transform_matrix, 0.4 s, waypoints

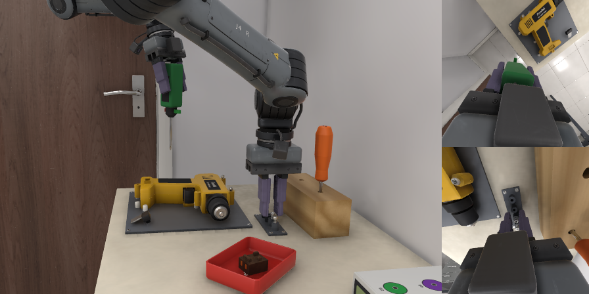R 362 -149 31, 0 0 -100, 100 0 0, 18. L 197 172 240, 20 -26 -95, -76 -65 1, 46. Base. Camera 126 -878 297, 18 96 -19, 98 -18 2
right matrix: -0.002 1.000 0.001 0.362 1.000 0.002 -0.003 -0.149 -0.003 0.001 -1.000 0.031; gripper: 0.018
left matrix: 0.614 -0.763 0.202 0.197 -0.719 -0.646 -0.256 0.172 0.326 0.012 -0.945 0.240; gripper: 0.046
base: 0.000 0.000 0.000

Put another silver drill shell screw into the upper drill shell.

right matrix: 0.005 1.000 -0.004 0.362 1.000 -0.005 0.001 -0.149 0.001 -0.004 -1.000 0.031; gripper: 0.000
left matrix: 0.612 -0.764 0.204 0.196 -0.719 -0.645 -0.258 0.172 0.328 0.011 -0.945 0.241; gripper: 0.037
